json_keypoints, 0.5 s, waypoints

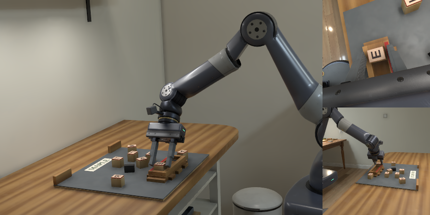R 506 251 57, -12 58 -80, 98 18 -2, 43. Camera -229 1290 485, 56 -81 -20, -83 -56 -5
{"arm": {"points": [520.3, 180.6, 153.2, 475.2, 245.1, 57.3, 536.8, 256.3, 56.3]}}

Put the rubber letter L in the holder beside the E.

{"arm": {"points": [520.8, 180.1, 174.2, 477.0, 245.4, 78.3, 538.8, 255.3, 77.2]}}
